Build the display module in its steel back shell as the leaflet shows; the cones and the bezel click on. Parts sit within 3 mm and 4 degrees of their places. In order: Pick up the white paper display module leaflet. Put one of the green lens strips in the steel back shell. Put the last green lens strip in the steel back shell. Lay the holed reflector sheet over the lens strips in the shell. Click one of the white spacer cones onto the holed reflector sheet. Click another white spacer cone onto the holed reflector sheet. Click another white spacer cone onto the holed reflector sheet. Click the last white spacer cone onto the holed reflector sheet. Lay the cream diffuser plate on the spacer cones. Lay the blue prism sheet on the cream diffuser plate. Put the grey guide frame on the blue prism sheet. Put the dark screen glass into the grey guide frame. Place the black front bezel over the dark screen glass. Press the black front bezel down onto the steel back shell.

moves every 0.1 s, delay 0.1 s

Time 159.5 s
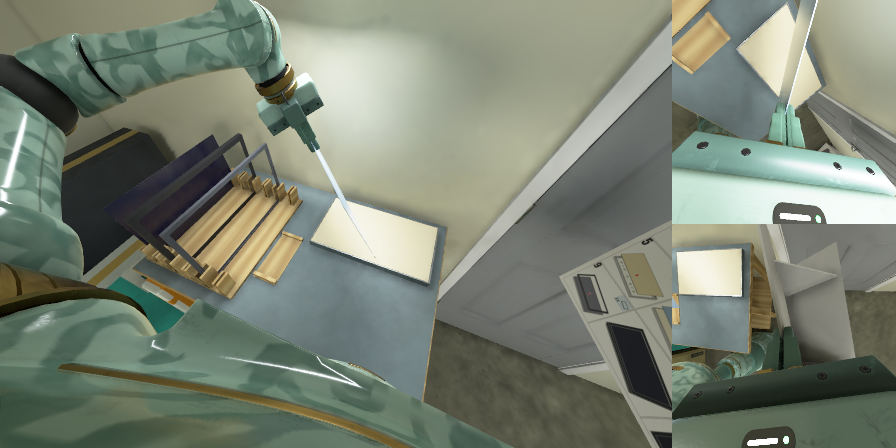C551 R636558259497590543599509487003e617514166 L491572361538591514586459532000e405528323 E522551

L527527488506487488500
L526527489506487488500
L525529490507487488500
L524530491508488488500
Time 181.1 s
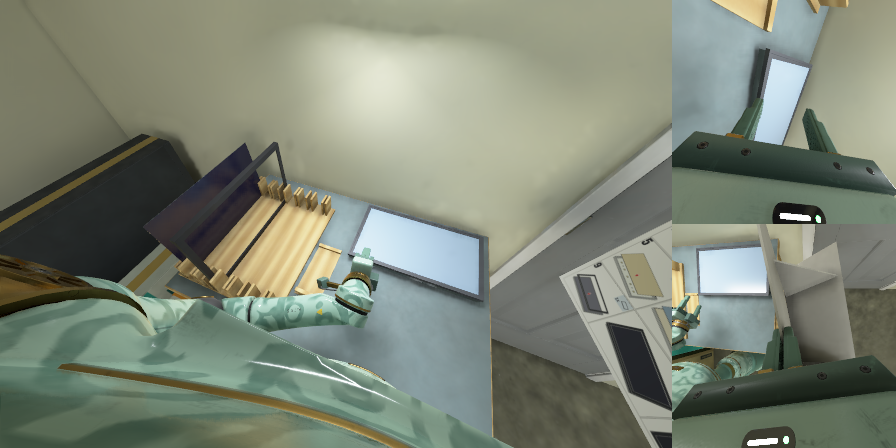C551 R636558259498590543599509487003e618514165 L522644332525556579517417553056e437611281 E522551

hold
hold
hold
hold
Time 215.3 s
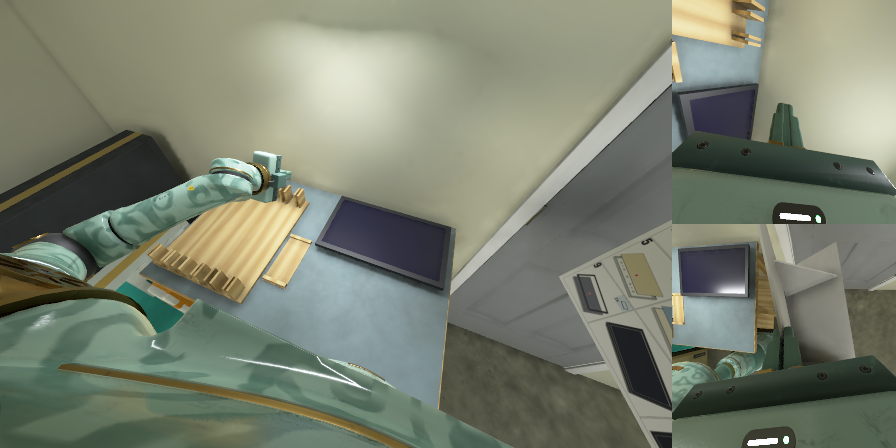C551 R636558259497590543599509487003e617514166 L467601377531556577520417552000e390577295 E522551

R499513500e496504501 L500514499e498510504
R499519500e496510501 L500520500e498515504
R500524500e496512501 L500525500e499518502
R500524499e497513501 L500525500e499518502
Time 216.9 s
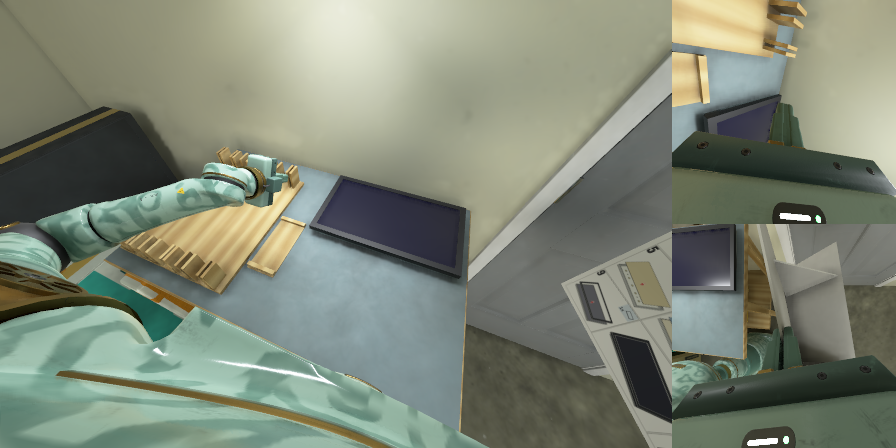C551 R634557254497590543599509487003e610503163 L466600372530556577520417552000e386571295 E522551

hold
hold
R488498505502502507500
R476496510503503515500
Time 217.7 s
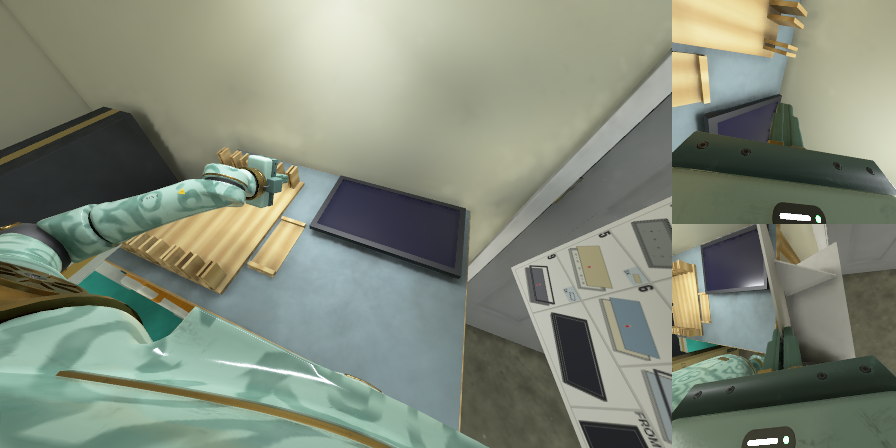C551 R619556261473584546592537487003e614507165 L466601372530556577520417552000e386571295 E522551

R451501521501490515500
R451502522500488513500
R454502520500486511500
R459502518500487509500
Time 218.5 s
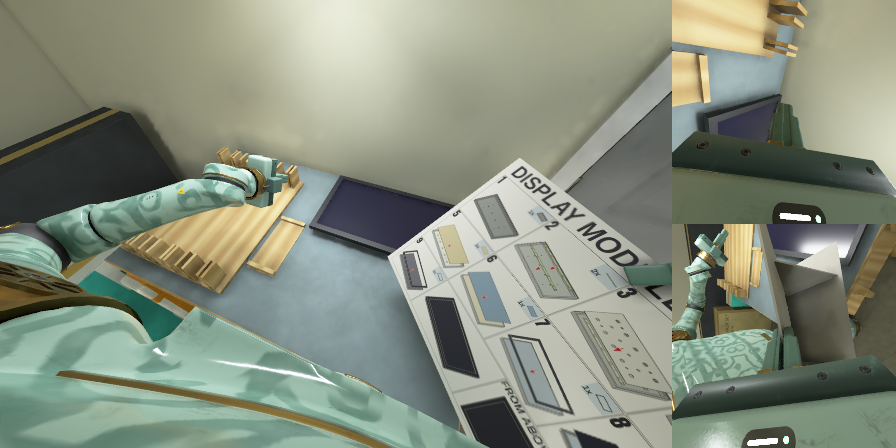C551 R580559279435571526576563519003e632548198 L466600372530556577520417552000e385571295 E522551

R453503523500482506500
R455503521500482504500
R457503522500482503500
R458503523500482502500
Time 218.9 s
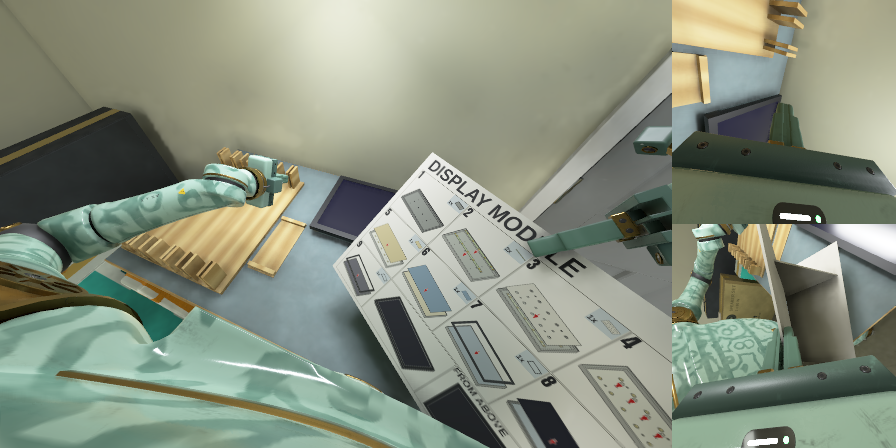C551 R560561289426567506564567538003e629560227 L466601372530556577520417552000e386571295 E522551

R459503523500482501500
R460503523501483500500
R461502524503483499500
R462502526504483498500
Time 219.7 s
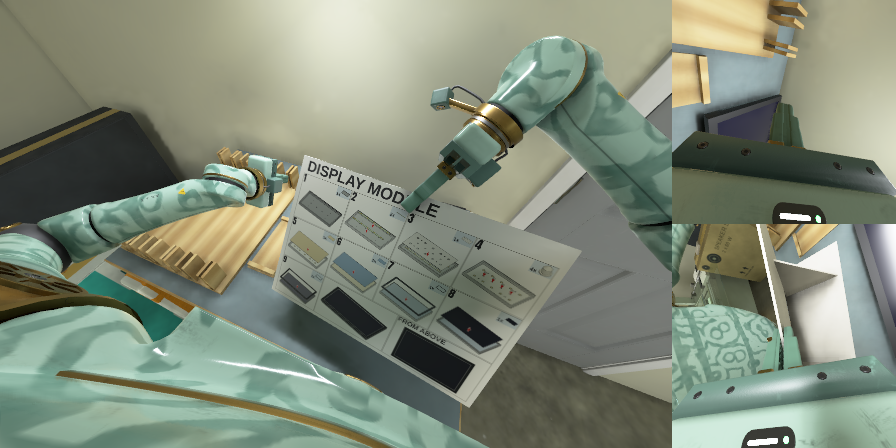C551 R526566312438574474539557572003e603551270 L466601372530556577520417552000e386571295 E522551

R484532520507494498500e478509511
R493531510
R499524503501500500500
R501514500
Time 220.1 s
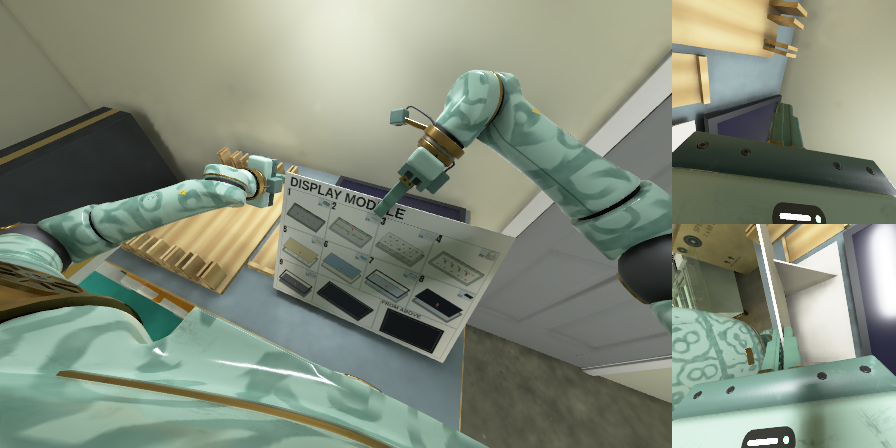C551 R520579320443578476535550580003e593553276 L466601372530556577520417552000e386571294 E522551

R501506499
hold
hold
hold
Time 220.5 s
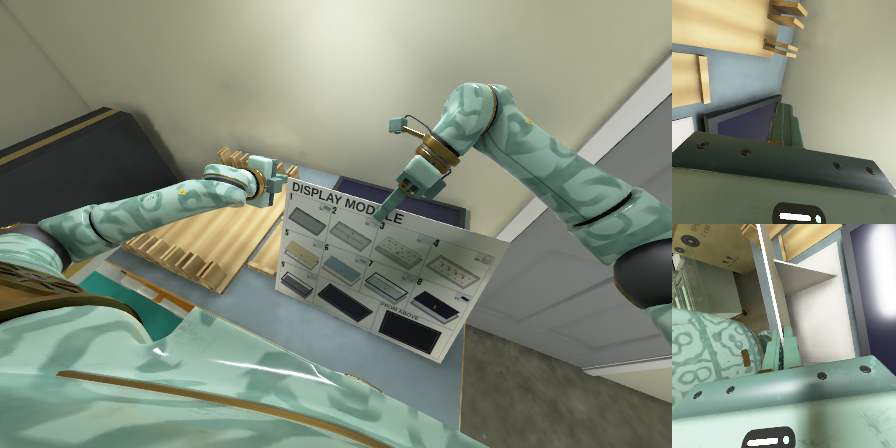C551 R520582320443579476535550579003e593555276 L466601372530556577520417552000e386571294 E522551

R500502499500500500537
hold
hold
hold
hold
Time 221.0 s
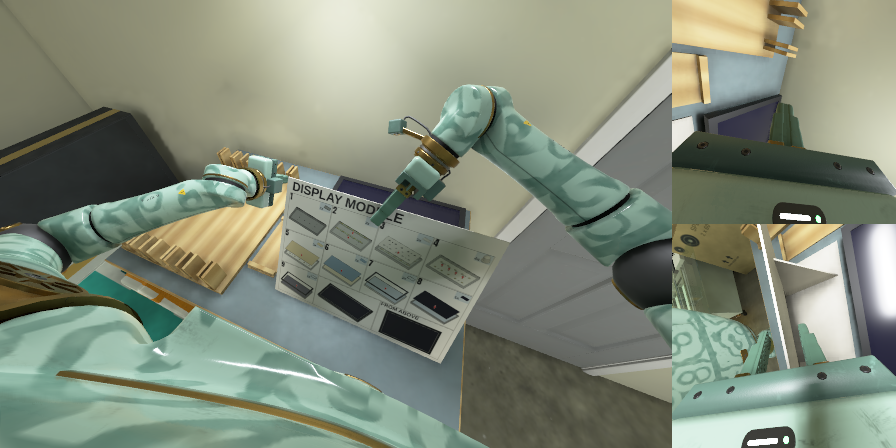C551 R520582320443579476535550579040e593555276 L466601372530556577520417552000e386571295 E522551

R500499499
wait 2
R508488503 L505498505494501497500
R517477507 L510496511488503493500
R525475510501502499500 L512495513485503492500
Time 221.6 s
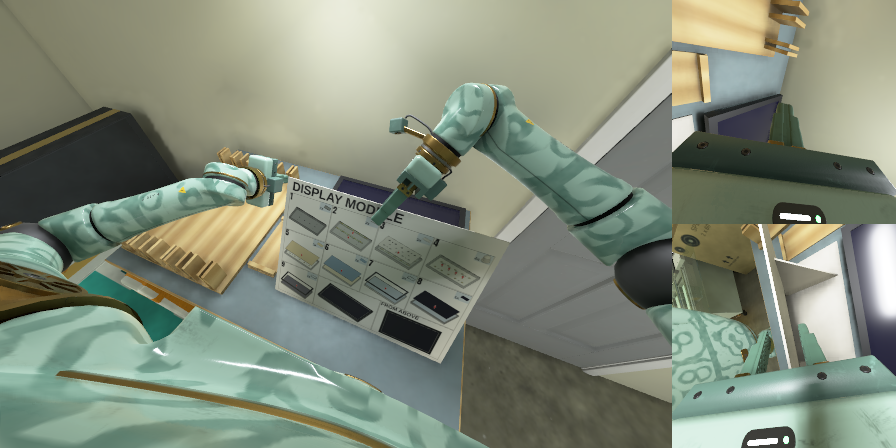C551 R521580320443579476535549580040e594554276 L467601373532558575519419555000e387571296 E522551

R531480513502505497500 L511497512485502492500
R539492515504509495500 L510498509485501493500
R546507517505513494500 L510500508484501493500
R548519517506515494500 L511503507484500494500
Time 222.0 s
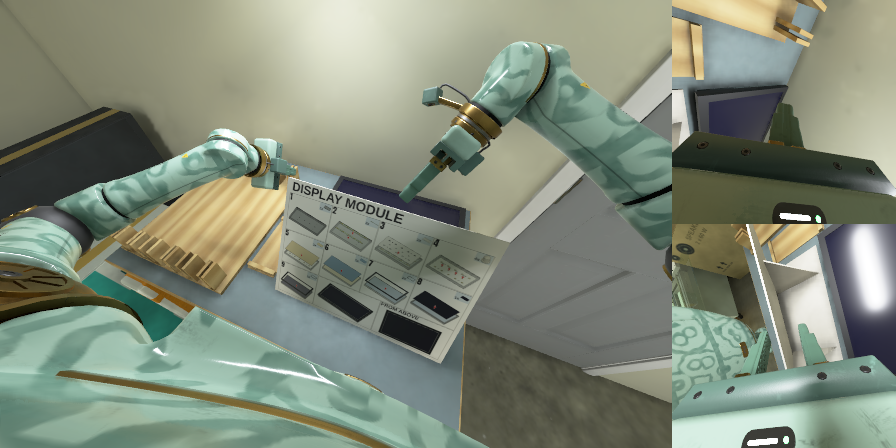C551 R535573326445582483543545578040e599546273 L471599379541569560512431572000e391569303 E522551

R547527517506514493476 L511504507484499495500
R544530516506514493500 L510506506484498495500
R543532515507514493481 L509507505484497496500
R542533515507514493500e513519482 L510508503484495497500
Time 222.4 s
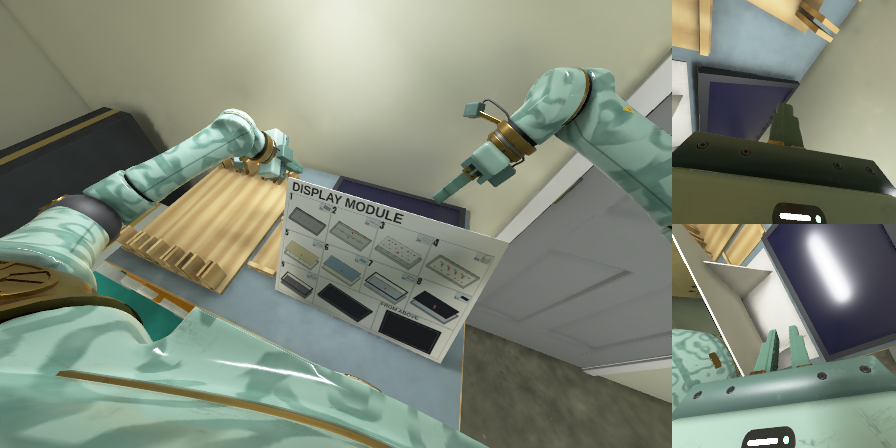C551 R555583333451587502563534570016e608549266 L476601382547578542506450586000e398570309 E522551

R541535514507514493500 L512507503484494497500
R539537514507514493500 L512509503485493498500
R537539513507513493500 L512510503485492499500
R535542512507513493500 L513512503486491499500
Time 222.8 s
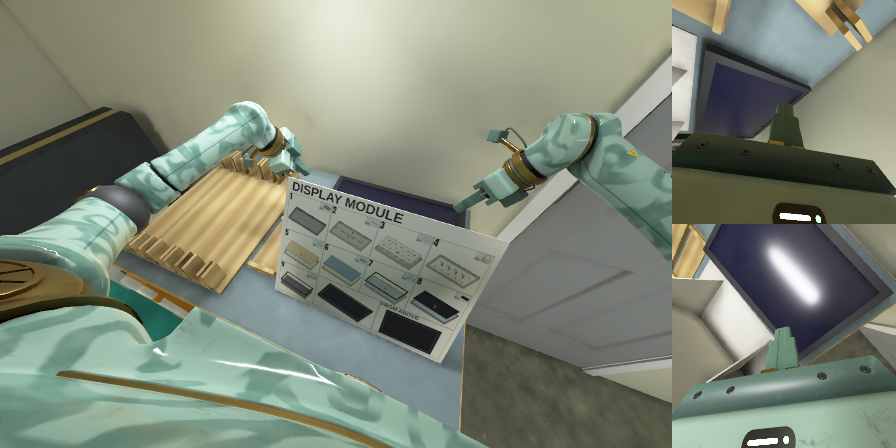C551 R574599340463591520579520557000e613557259 L481605383548584526496472596000e407571316 E522551

R533543511507512492500 L515514503487490500500
R530545510507512492500 L516519503488488501500
R525544508507511493500 L517524503490487501500
R514528504504506495500 L519532503492485501500
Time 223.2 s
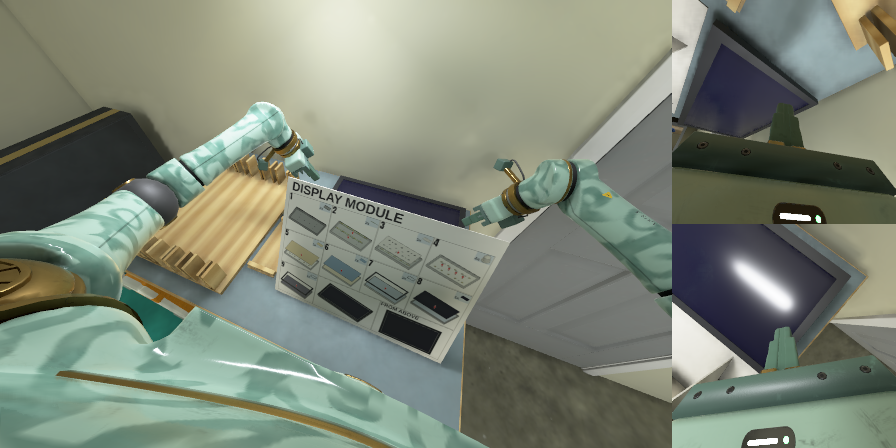C551 R588618344478591535590505543000e613566254 L488612385544588515481493598000e418572320 E522551

R504509501502502498500 L520536503495485502500
L512524502498491502500
L504508500500497501500
hold
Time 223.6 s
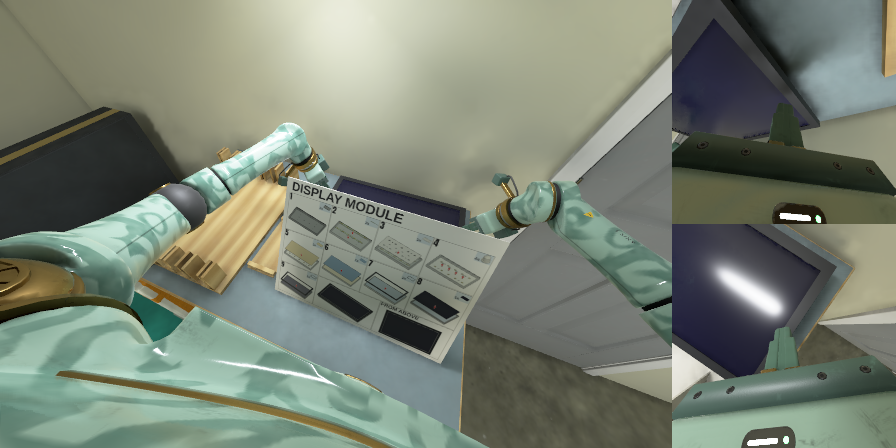C551 R592625346484590540593500538000e612570252 L495625386539591515463501593000e428576321 E522551

L499499500
hold
hold
hold
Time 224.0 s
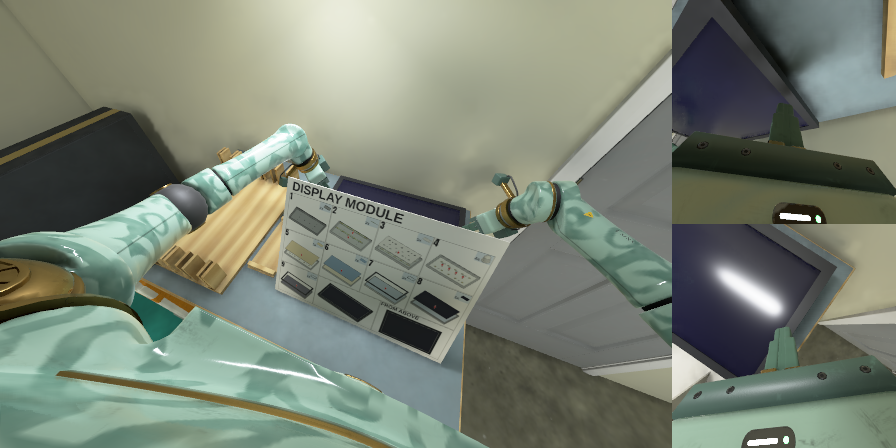C551 R592625346484590540593500538000e612570252 L495625386539591516463500593000e428576321 E522551

L500498500
hold
hold
hold
R500508498 L501511499
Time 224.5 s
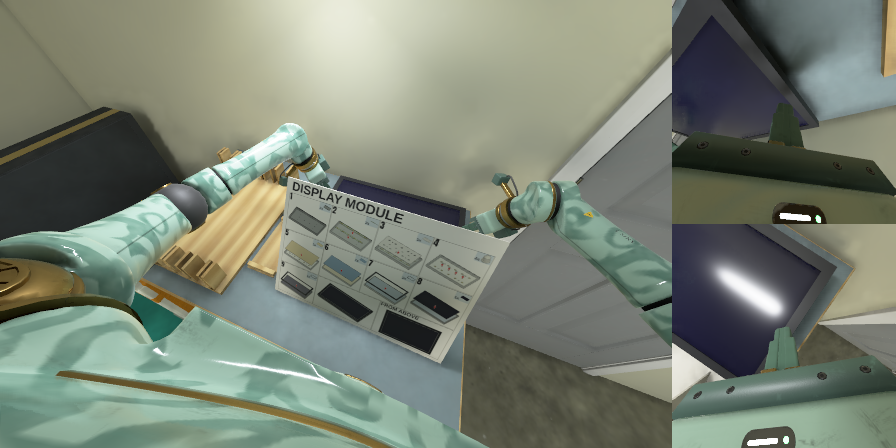C551 R592625346484590540593500538000e612570252 L495625386539591516463500593000e428576321 E522551

R499516497 L501521499
R499517497 L501520500
R499513498 L500512500
R500509499 L500508499
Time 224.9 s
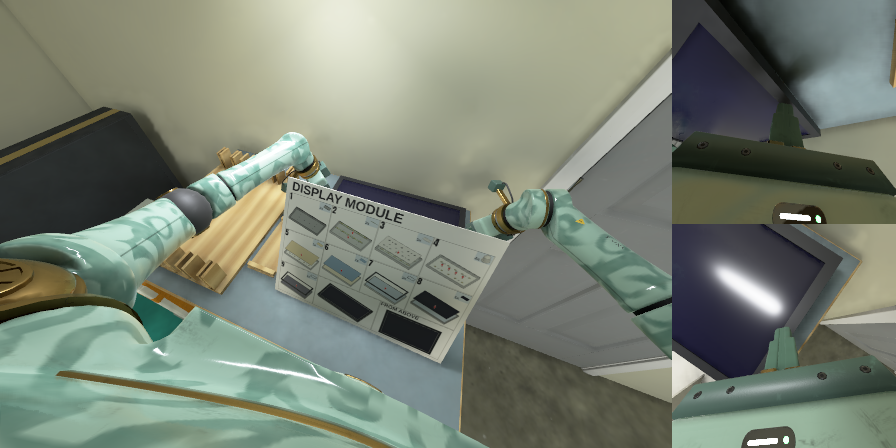C551 R592630345484590540593500538000e611572252 L495631386539591515463500593000e430578320 E522551

R500507499 L500507499
R500507499 L500507499
R500510500
hold
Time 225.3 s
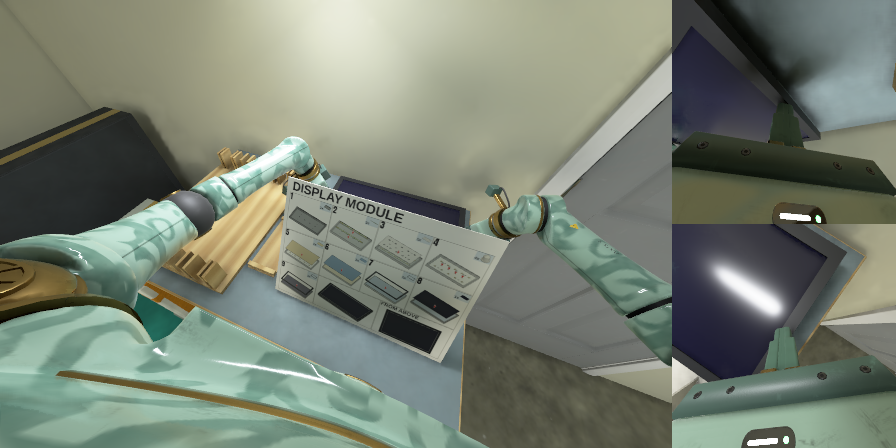C551 R592633345484590540593500538000e611573252 L496633387539590516462500593000e431579321 E522551

hold
R500497499 L500495499
R500485498498500500514 L499483499499500501514
R503470496 L494468499
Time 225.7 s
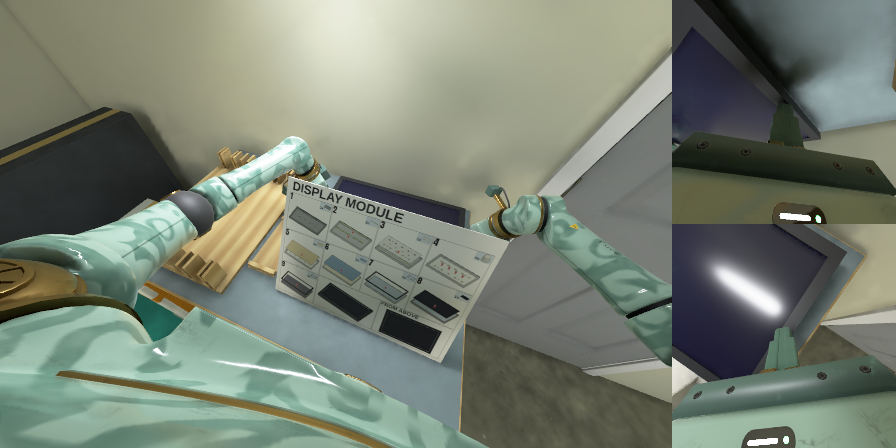C551 R592633345484590540593500538000e611573252 L495633386539591516463500593000e430578320 E522551

R507462490500500500539e514486491 L488461498500500500539
R510459487 L484459497
R512458487500500500528 L483459498499500500528
R512459486 L482459499
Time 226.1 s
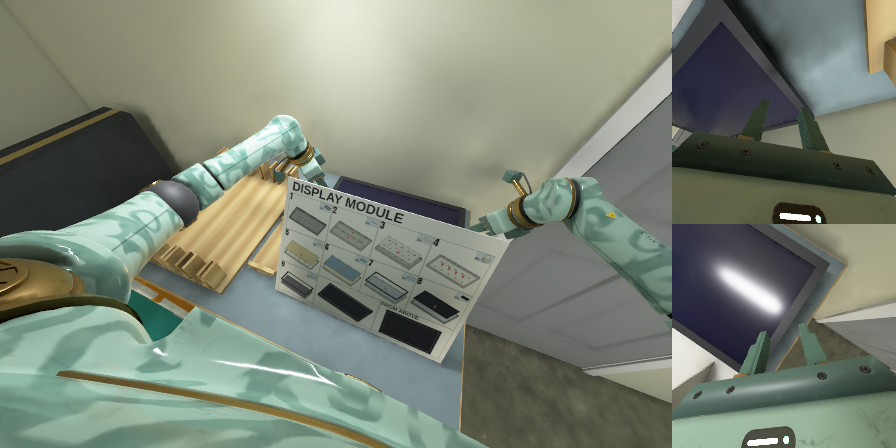C551 R595618341484590540593500538042e617567249 L491617386539591516462499593042e424573322 E522551

R511461487 L483461498
R507475491 L489476498
L496492499
R500500500 L499500500500500500500
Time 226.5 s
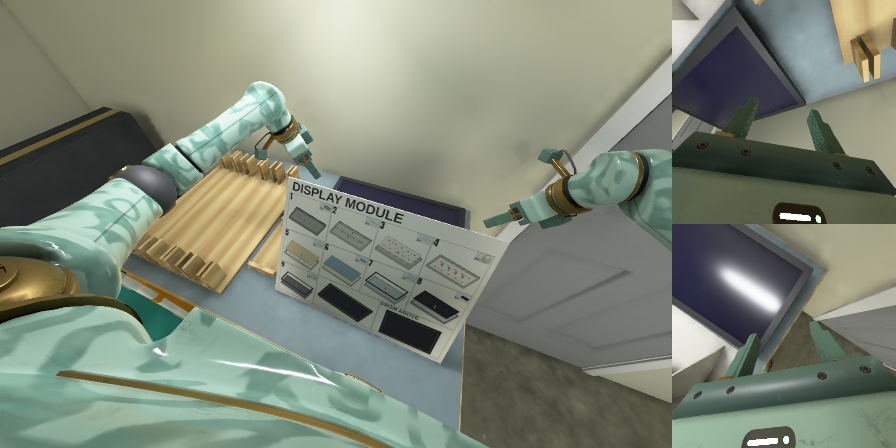C551 R599603336484590540593500538069e622560244 L485602386539591516462500593070e417566323 E522551

hold
hold
L500499499
hold
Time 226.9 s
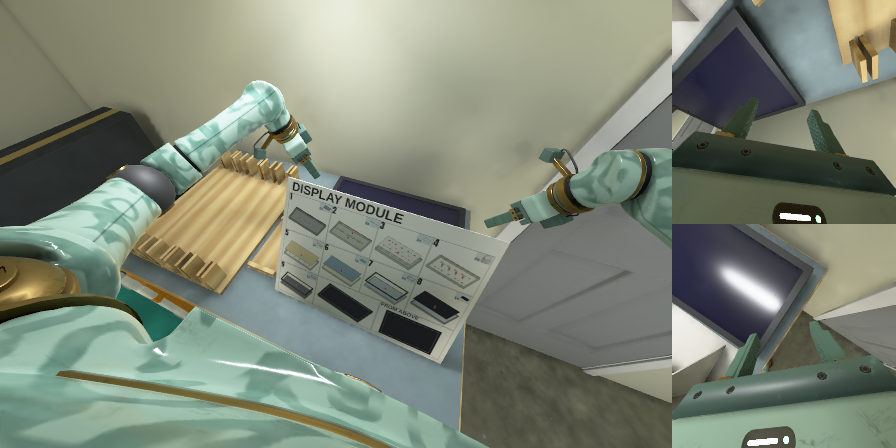C551 R599603336484591539593500538069e622560244 L484602386539591516462500593070e417566323 E522551

hold
hold
hold
hold
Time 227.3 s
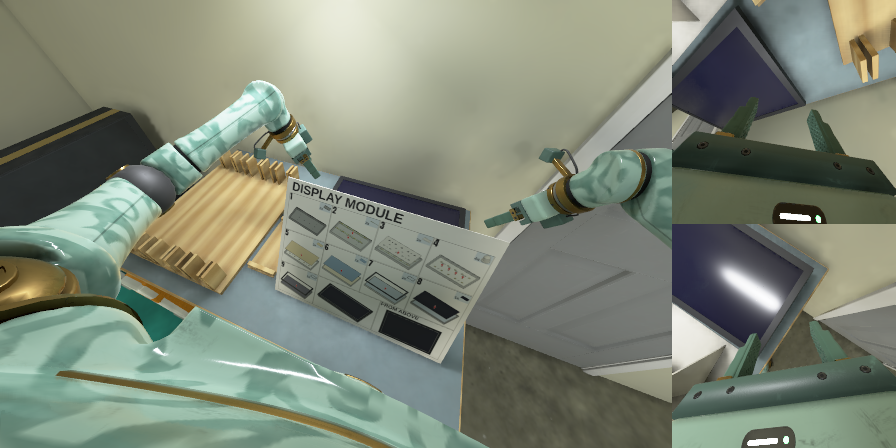C551 R599603336484591539593500538069e622560244 L484602386539591516462500593070e417566323 E522551

hold
hold
hold
hold
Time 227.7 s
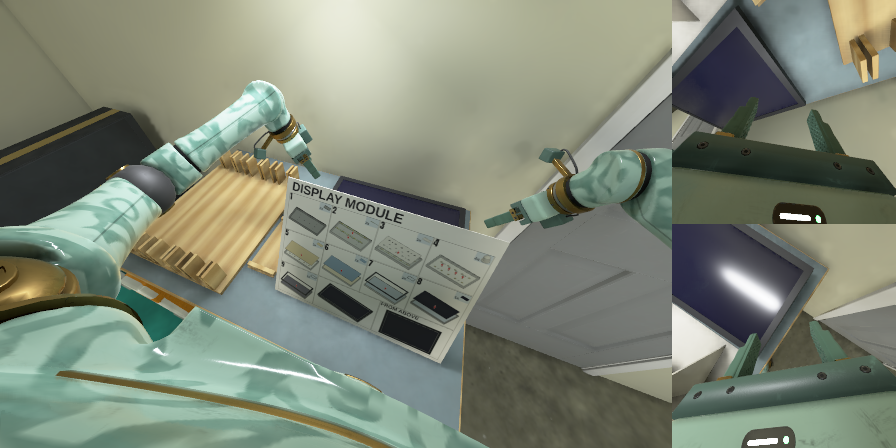C551 R599603336484591539593500538069e622560244 L484602386539591516462500593070e417566323 E522551

hold
hold
hold
hold
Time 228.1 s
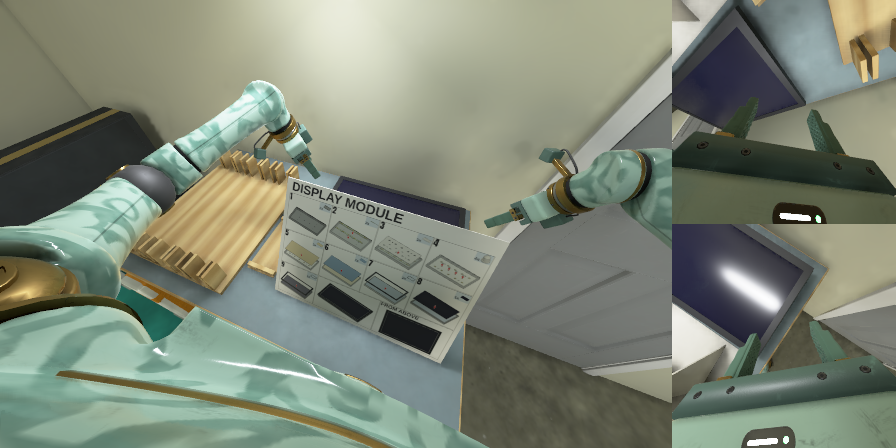C551 R599603336484591539593500538069e622560244 L484602386539591516462500593070e417566323 E522551

done
